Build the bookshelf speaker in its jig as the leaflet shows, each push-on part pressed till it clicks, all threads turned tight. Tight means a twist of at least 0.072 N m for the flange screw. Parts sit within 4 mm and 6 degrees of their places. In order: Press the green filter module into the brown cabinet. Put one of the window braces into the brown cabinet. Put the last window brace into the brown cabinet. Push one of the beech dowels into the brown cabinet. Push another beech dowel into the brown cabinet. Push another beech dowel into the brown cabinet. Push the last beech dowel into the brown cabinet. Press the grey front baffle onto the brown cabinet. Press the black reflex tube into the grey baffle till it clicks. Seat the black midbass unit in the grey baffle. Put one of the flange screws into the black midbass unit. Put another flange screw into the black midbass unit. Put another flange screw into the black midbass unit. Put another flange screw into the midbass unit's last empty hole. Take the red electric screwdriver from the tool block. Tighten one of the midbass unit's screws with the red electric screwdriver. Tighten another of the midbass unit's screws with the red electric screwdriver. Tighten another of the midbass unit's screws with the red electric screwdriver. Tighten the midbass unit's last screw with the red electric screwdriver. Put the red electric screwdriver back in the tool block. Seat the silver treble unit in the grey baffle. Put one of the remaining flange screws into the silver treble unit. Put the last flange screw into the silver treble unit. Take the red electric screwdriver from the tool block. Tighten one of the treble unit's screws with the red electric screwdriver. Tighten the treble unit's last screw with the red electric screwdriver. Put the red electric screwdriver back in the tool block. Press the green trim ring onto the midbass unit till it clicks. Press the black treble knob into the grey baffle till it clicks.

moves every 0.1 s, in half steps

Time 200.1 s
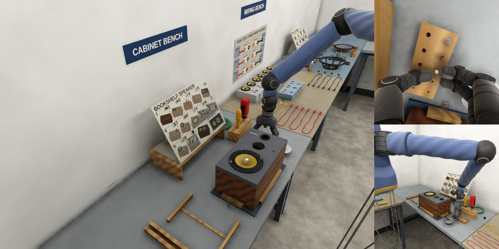C535 R599718518500600500592500461012t500482659i515516660m485517660e682564540

Rt500505500i500495500m500495500
Rt500504500i500495500m500495500
Rt500503500i500495500m500495500
Rt500504500i500495500m500495500
Rt500500499i500500499m500500499
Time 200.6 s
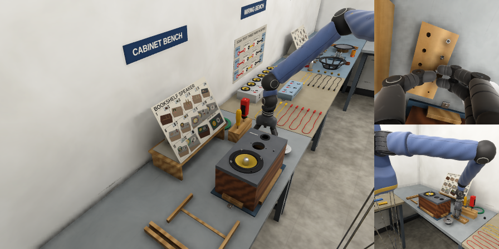C535 R599718518500600500592500461000t500488659i515510660m485510660e682564540

Rt500501498i500499498m500500499
hold
Rt500502499i500497500m500499500
Ri500498500
hold
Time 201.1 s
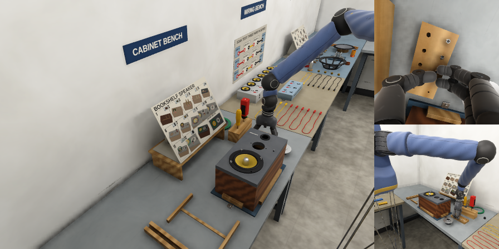C535 R599718518500600500592500461000t500489658i515509660m485508659e682564540

Rm500499500
R500496498i500498499
R500484498
R500468498
R501442494t500502499
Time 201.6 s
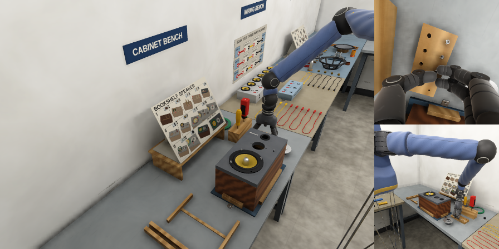C535 R599715518500600500592500461000t500489658i515509659m485508659e684563540

R500422488e524474500
R498404475e522466500
R497396461
R493400444
R489410431
